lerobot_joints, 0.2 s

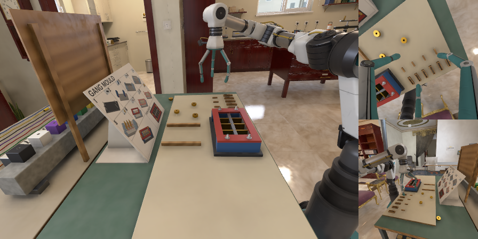R joints 71 97 -45 106 -82 107 -7, 376 -497 156, 3 0 -100, -95 -30 -2, 120, tips 0 -64 200, 58 34 200, -59 34 200. Torso joints 257. Base. Camera 641 392 417, -7 -88 -47, -99 12 -6
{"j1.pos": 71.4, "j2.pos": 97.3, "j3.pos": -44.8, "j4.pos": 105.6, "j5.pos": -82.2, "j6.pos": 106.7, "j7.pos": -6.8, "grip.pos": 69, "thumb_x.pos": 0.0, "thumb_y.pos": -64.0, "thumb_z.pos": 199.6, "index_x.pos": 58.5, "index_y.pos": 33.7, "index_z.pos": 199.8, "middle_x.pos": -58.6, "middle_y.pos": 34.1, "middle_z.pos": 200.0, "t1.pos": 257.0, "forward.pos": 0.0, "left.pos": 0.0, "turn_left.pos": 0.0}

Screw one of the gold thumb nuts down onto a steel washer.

{"j1.pos": 71.4, "j2.pos": 91.7, "j3.pos": -42.8, "j4.pos": 98.1, "j5.pos": -87.0, "j6.pos": 109.6, "j7.pos": -22.4, "grip.pos": 58, "thumb_x.pos": 0.0, "thumb_y.pos": -52.0, "thumb_z.pos": 199.6, "index_x.pos": 48.5, "index_y.pos": 28.7, "index_z.pos": 199.8, "middle_x.pos": -49.6, "middle_y.pos": 29.1, "middle_z.pos": 200.0, "t1.pos": 257.0, "forward.pos": 0.1, "left.pos": -0.2, "turn_left.pos": 0.0}
